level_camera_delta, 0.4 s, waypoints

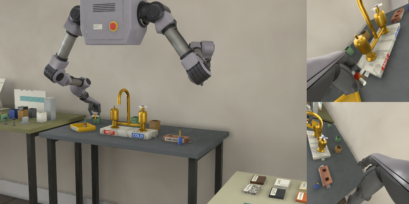R 260 203 2189, 0 100 0, -11 0 99, 96, tips 15 -12 123, 26 105 124, 5 106 125, -16 106 122, -40 102 103. L -377 450 2484, 4 100 3, -85 4 -52, 5, tips 13 -32 124, 21 -59 125, 5 -44 65, -12 -41 57, -27 -39 52. Base. Camera 561, 0 14 99, 100 0 0

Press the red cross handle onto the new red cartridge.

R500500500500500500500 L560428510500500500495t507473490i498526487m500499498r500498499l500499499 B500500500
